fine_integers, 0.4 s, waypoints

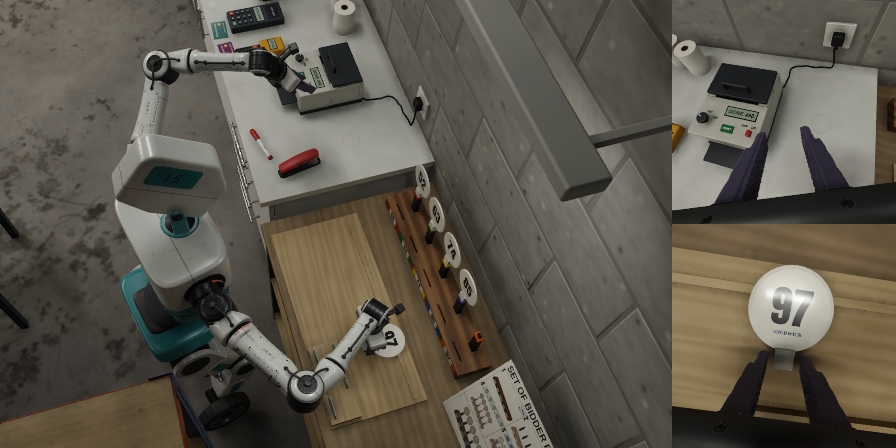R 416 -434 40, 0 0 -100, -23 -97 0, 42. L 618 291 360, 61 8 -79, 13 -99 0, 44. Base. Camera -90 -935 2058, 28 39 -88, 86 -51 4
41574,-43355,3985,31198,-3645,-1,4235,61805,29130,35967,-29224,-1933,-9987,4408,0,0,0

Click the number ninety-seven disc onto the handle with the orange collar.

41616,-43337,2242,31205,-3646,4,235,61804,29132,35971,-29224,-1933,-9989,4408,-1,-2,3
